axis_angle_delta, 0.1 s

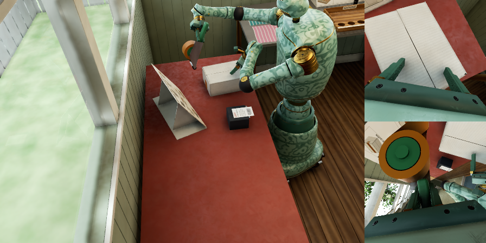R 600 -146 322, -1 88 -48, -84 -27 -48, 22. L 393 -112 120, 52 -26 -81, -45 -89 0, 100. Base. Camera 574 1612 1353, 9 -71 -70, -99 -2 -11

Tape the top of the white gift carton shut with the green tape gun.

right position: 0.0 -0.1 0.1; rotation: 0.52 -0.85 -0.01 0.4; gripper: 1.2
left position: 0.4 -1.1 -0.5; rotation: 0.37 0.73 0.58 0.9; gripper: 10.0
base: -0.3 1.5 -0.8
